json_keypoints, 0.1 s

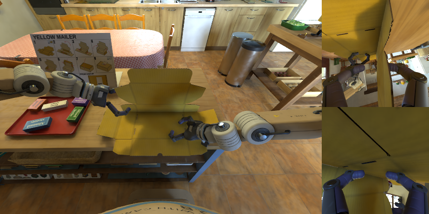R 402 -65 8, 54 55 -64, -76 64 -9, 44, tips 0 -31 130, 0 30 130. L 455 127 110, 15 -83 -54, 98 5 19, 45, tips 0 31 131, 0 -30 131. Base. Head 0 48. Camera 101 1 483, 67 0 -75, 0 -100 0
{"right": {"points": [338.2, -130.4, 84.8, 427.1, -85.3, 10.6, 377.9, -43.9, 5.0], "thumb": [0.0, -31.2, 130.2], "index": [0.0, 29.9, 130.4]}, "left": {"points": [436.6, 225.6, 175.2, 486.3, 128.4, 116.0, 422.9, 124.8, 103.8], "thumb": [0.0, 30.9, 130.9], "index": [0.0, -30.3, 130.7]}, "base": [0.0, 0.0, 0.000], "head": [0.000, 0.839]}

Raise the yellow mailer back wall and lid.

{"right": {"points": [338.3, -129.4, 78.8, 430.4, -87.5, 5.0, 375.7, -41.8, -2.4], "thumb": [0.0, -30.6, 129.9], "index": [0.0, 36.9, 135.5]}, "left": {"points": [475.4, 216.6, 178.3, 536.3, 132.1, 110.6, 475.9, 110.3, 114.0], "thumb": [0.0, 30.8, 130.9], "index": [0.0, -31.1, 130.8]}, "base": [0.1, -0.1, 0.000]}
